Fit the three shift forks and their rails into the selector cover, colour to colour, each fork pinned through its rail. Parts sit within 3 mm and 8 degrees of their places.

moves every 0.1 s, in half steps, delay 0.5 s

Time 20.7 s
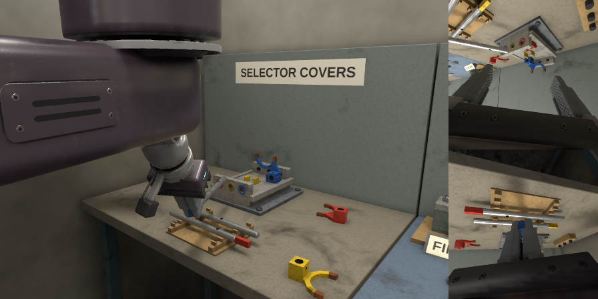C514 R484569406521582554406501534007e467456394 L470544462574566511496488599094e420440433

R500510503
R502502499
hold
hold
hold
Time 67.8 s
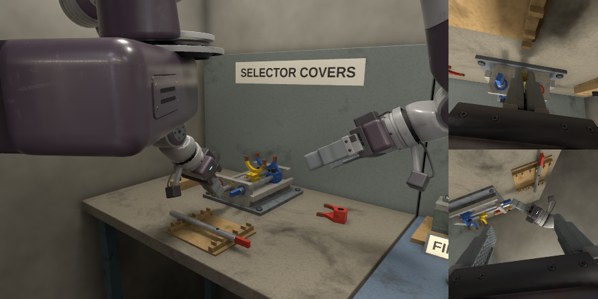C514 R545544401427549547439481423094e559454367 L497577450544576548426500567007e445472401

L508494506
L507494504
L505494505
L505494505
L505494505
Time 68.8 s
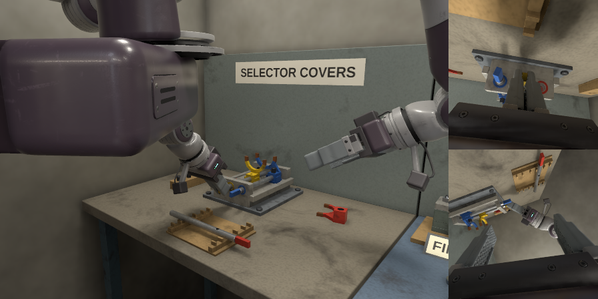C514 R545544401427549547439481423094e559454367 L500577454544576548426500568007e446474402

R460504542498524494460 L499500498500500500500
R444506561498528492460
R428510578498534492500
R418512587497538490500 L493496498
R415514590497540490500 L490482493
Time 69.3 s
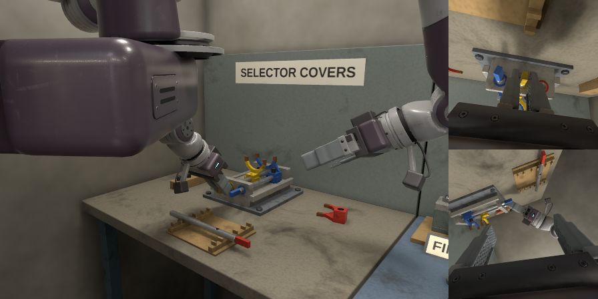C514 R544545403429550549436482426091e558453367 L501576454544576548426501568025e446474403

R415516590495540491500 L482464486
R417518589495538491500 L460448484501502498500
R417518589495538491500 L436440485505504495500
R415518590495538491500 L404444491506506490500
R417518589495538491500 L382454500505506486540
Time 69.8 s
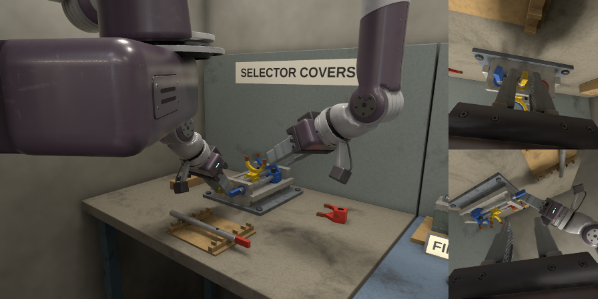C514 R527548423450555566416485448036e551447379 L500576454544576548426500568024e446474402

R418520593493540491500 L371464505504508484540
R420520593493540491500 L369472507506508486540
R420522593494538493500 L367478508506508486529
R420524593494538493500 L368480510504508484500
R420526593495538495500 L374484510504508484500
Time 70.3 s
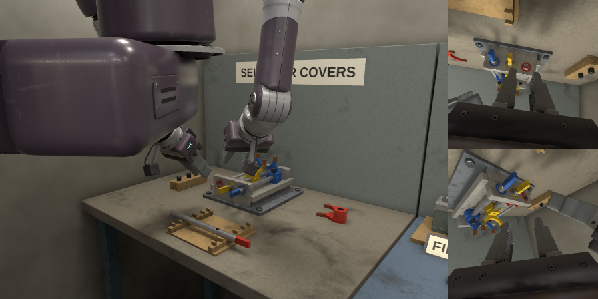C514 R507553446476561575403489477036e524449408 L487564451548573549428501570024e438458403

R422528592495538495500 L385488511504506486500
R433530581493534498500 L403494510505506488500
R444530567494528500500 L424494509503506489500
R463526552496522501500 L448496506502504491500
R478524539498516501500 L466496503503502495500
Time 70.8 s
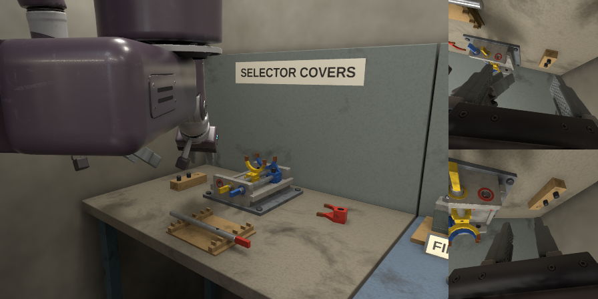C514 R485560474509567574401496516036e482452422 L449556453563562547435509575094e412452413

R491520527498510501500 L484498500
R498516517498506501500
R500508508 L501498498500500500500
hold
hold
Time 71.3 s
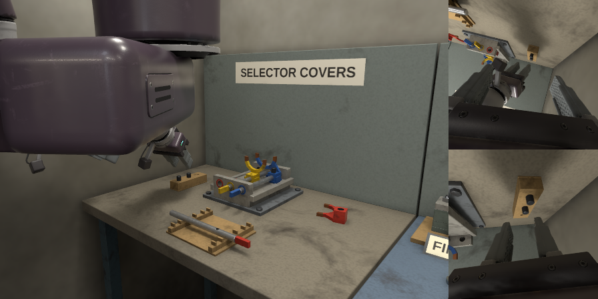C514 R471569493530570564409500542036e462466422 L428555456571554545440513579094e388455419

R501498498
hold
hold
R503498497 L503498497
R505498496
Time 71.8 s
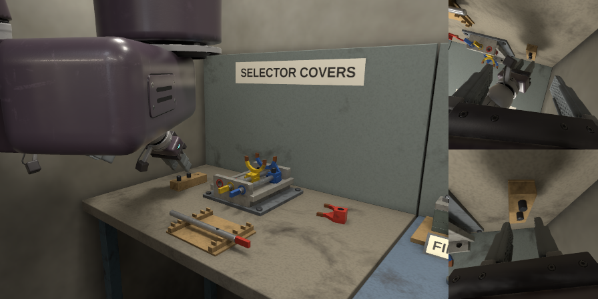C514 R470572497532571562411500546036e461473422 L427554456571553545440513579094e385455419

L504498499
hold
hold
hold
R509504510502500499500
R518510520
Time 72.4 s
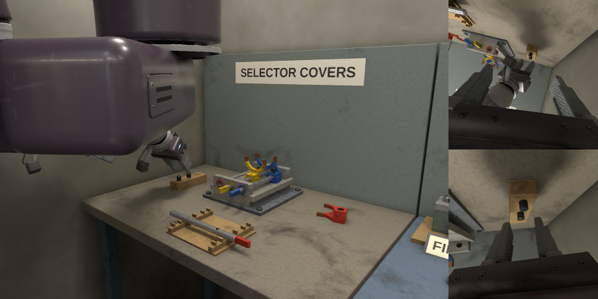C514 R471572496532571562411500546036e461473422 L427554456571553545440513579094e386455419

R518518520502500499500
R511518518
R508518512
R506514507
R503510503
R502506501502500499470
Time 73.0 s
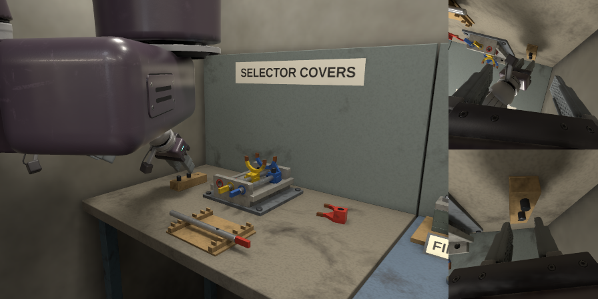C514 R473574499533571563411500546036e463476423 L427554456571553545440513579094e386455419

R502502501
hold
R501498498
hold
hold
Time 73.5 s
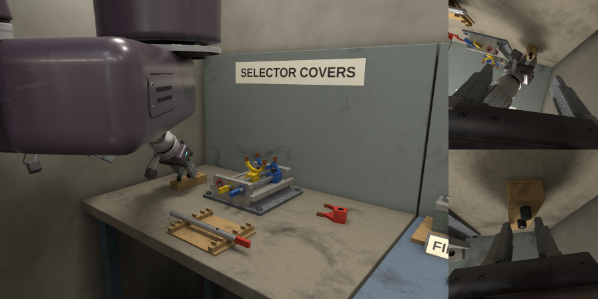C514 R475579502533570563411500546036e464484422 L427554456571553545440513579094e386455419

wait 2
R501496498
R501486498
R501472498
R501462498
R505458495500502500500
R518450483500504500500
R537442467498508501500
R562440447498512501500
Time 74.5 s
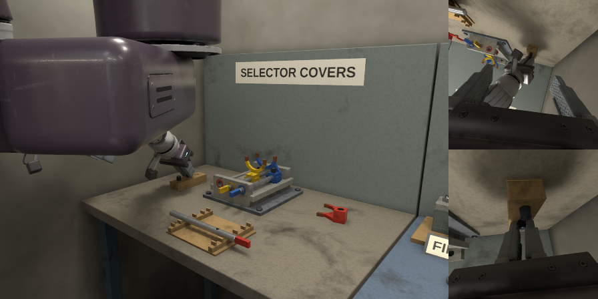C514 R475579503533570563411500546012e464484422 L427554456571553545440513579094e386455419

R585444431500516500500
R600456420500518500500
R608470418499520498500
R605484423499520498500
R598496433499518498500
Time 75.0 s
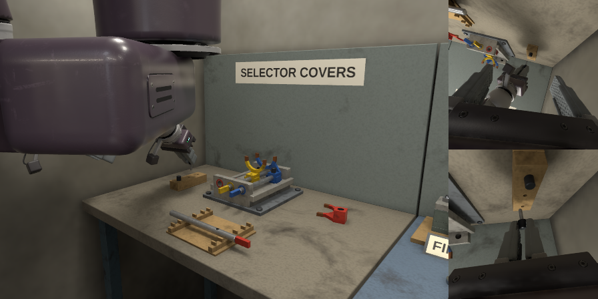C514 R478566500534570563412500548012e466469424 L427554456571553545440513579094e386455419

R584510452499514498500
R566522469500512500500
R546526485500508500500
R526522497
R510512499
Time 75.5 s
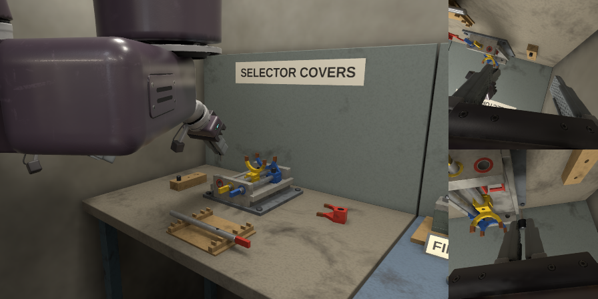C514 R503556480543570557420499560012e478451422 L427554456571553545440513579094e386455419

hold
hold
hold
hold
hold
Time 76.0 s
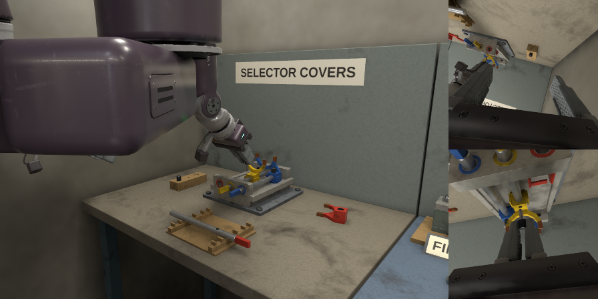C514 R518561474548570553426500567012e488455423 L427554456571553545440513579094e386455419

hold
R498498499
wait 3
R502498501
R505498503
R507500504501502502500
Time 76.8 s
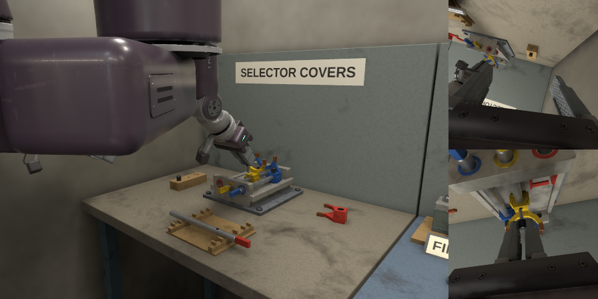C514 R518562474548570553426500567012e488455423 L427554456571553545440513579094e386455419

R508500506
R508500506
R507500504
R507502502502498501500
R505502503
R503504503
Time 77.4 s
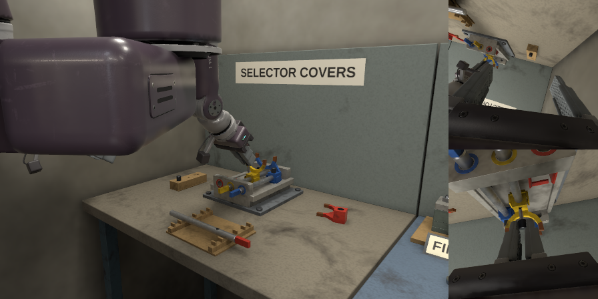C514 R519562475548570553426499567012e489456423 L427554456571553545440513579094e386455419

R502506501
R501508498
R499508496
R499508496
R502508499
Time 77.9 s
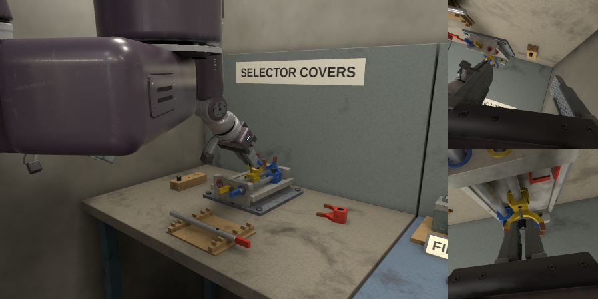C514 R521563476547570554426498567012e490457423 L427554456571553545440513579094e386455419

R502508499
R499508498
R499508498
R499508498
R499508498
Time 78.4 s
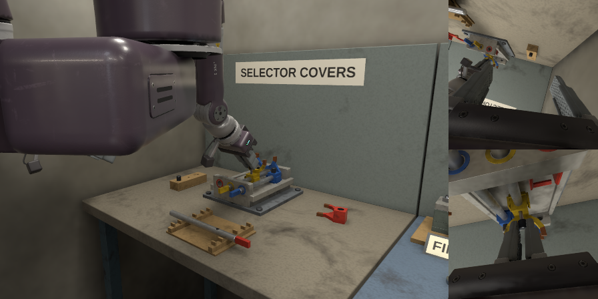C514 R521565477547570554426498567012e491459423 L427554456571553545440513579094e386455419

R499508498
R499506498
hold
hold
R500500500500500500500
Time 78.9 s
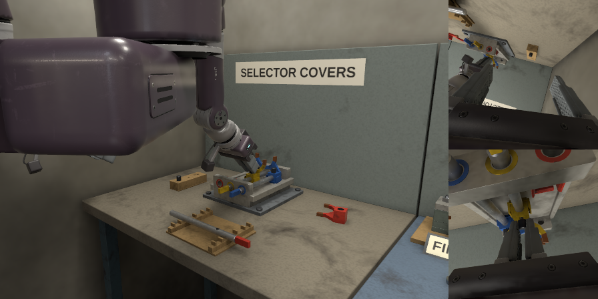C514 R522568477547570554426498567012e491462424 L427554456571553545440513579094e386455419

hold
hold
hold
R499498498
hold
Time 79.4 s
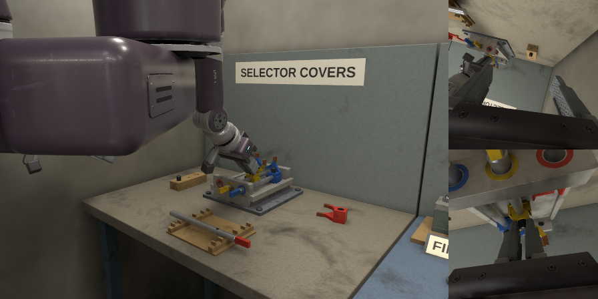C514 R521569477547569554426498567012e491463424 L427554456571553545440513579094e386455419

hold
hold
R499498498500500500514
R499500498
R501502498
hold
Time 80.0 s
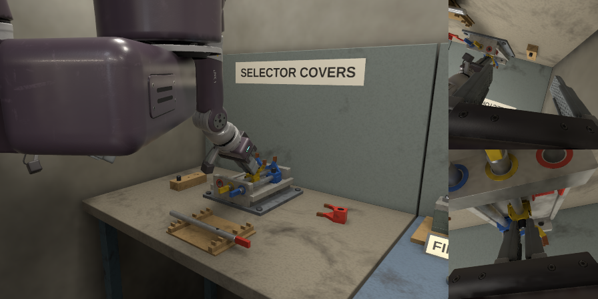C514 R521569477547569554426498567012e490463424 L427554456571553545440513579094e386455419

hold
R499500498
R499498498
R493484491
R491466484498496501500
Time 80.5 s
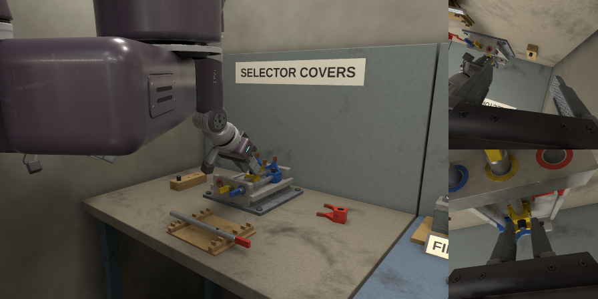C514 R521569477547569554426498567026e490463424 L427554456571553545440513579094e386455419

R498456478495482504500 L499498496
R511458472493464506500
R529470469490448507500
R543484467487440506540
R549494468485440506540
R550498470485442504540
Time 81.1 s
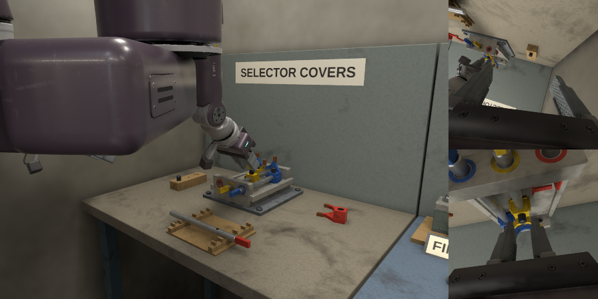C514 R520565475546570555424499565026e490459423 L427554456571553545440513579094e386455419

R548502470486446502520
R546504473488450501500
R545506475489454499500
R543510476489454499500
R543512476489454497500
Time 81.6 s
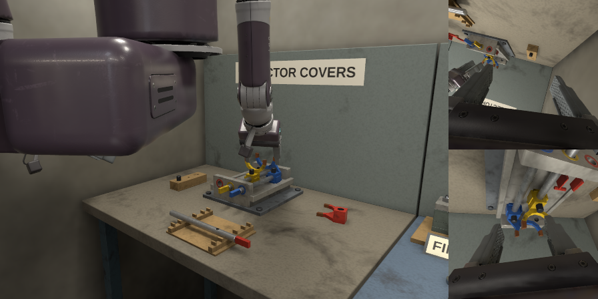C514 R529559467513578561402499522080e510448415 L427554456571553545440513579094e386455419

R545514475490452494500
R551518473490446494500
R556524470488440493500
R557530467487438489500
R552534471489442489500
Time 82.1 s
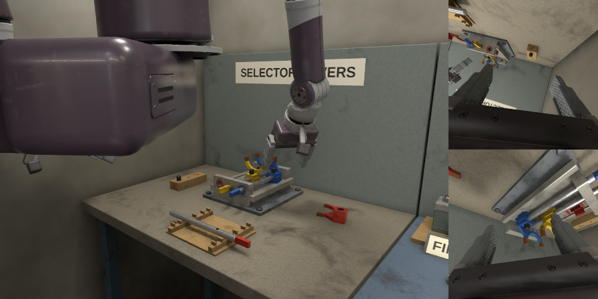C514 R541562460487585552403499477086e529450408 L427554456571553545440513579094e386455419

R540538479493452490500
R527538484495462491500
R514532490496474493500
R505524495498484494500
R500512500
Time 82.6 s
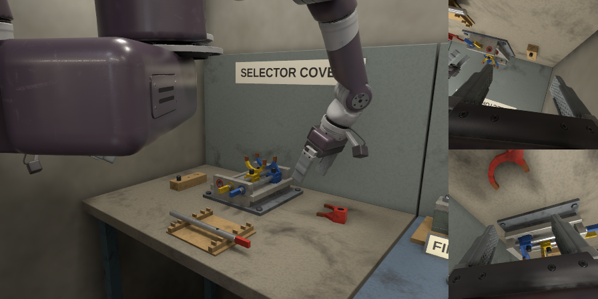C514 R557568453471591531427500432086e539463403 L427554456571554545440513579094e386455419

R498504499500498500500
R498498499500500500500
hold
hold
hold
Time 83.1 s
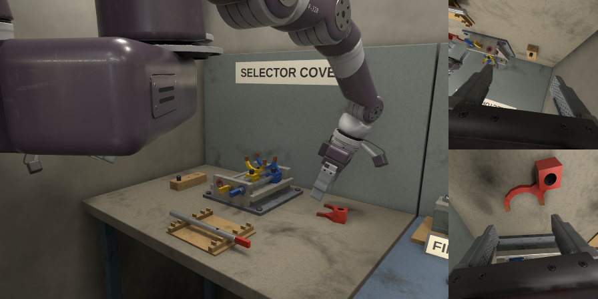C514 R562577450470593519448500415086e540480402 L427554456571554545440513579094e386455419

hold
R495496497
hold
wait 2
R492512494
R487526489
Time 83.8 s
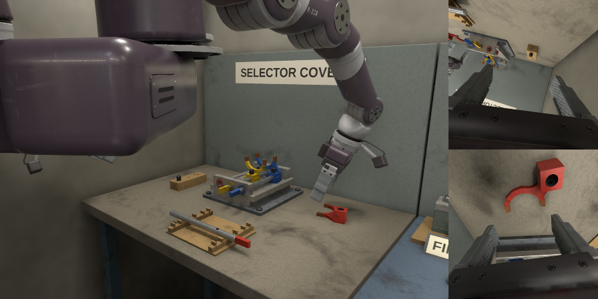C514 R562578450470593518448500415086e540482401 L427554456571553545440513579094e386455419

R487530491
R493526496
R494522500
R494518500
R496514499
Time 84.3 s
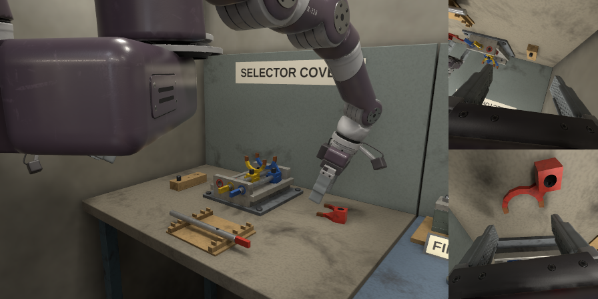C514 R561580449469593518448500415086e540481402 L427554456571553545440513579094e386455419

R498508499500500500482
R498502499
hold
hold
hold
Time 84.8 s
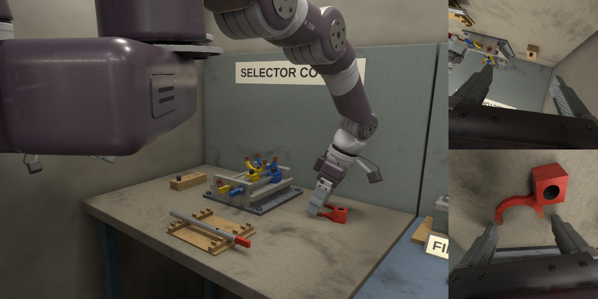C514 R560586449469593518448500414086e539488401 L427554456571553545440513579094e386455419

hold
R496500499
hold
R498498499
R501484498500504500500
R508468498501508502500
R520458497502518501497
R529456494503526503500
R537458490504534505500
R540466487505542505500
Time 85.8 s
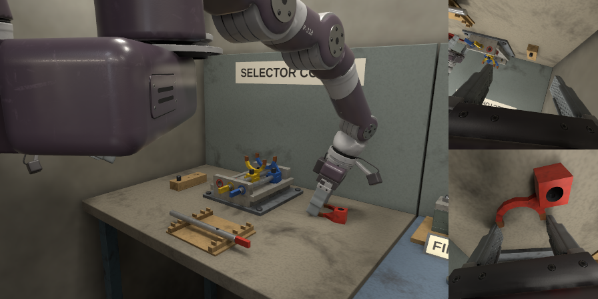C514 R560587449470593518448500415071e538491401 L427554456571553545440513579094e386455419

R543472482505548505500
R543476476505552505500
R538480473507552502500
R531482471507550502500
R521484471505544503500
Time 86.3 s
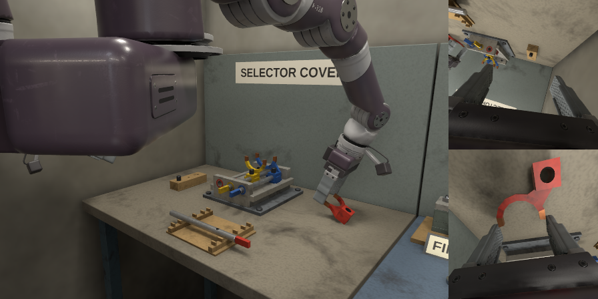C514 R566578448471592526432500426071e543480399 L427554456571553545440513579094e386455419

R514482475504536501490
R502470485504528501500
R487454497504522501500
R461438515504524501500
R436434530507526502500
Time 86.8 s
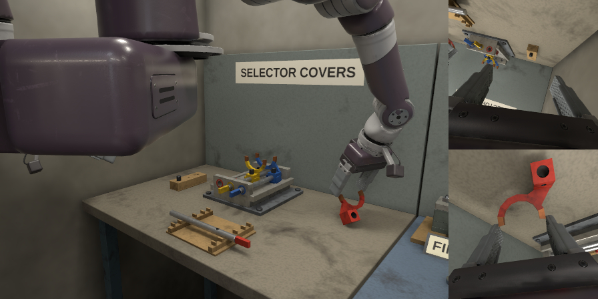C514 R577573443484589543406500465071e549469392 L427554456571553545440513579094e386455419

R423440536509528502500
R419450537509528502500
R415458538508530500500
R414464541510532499500
R410468544510532499500
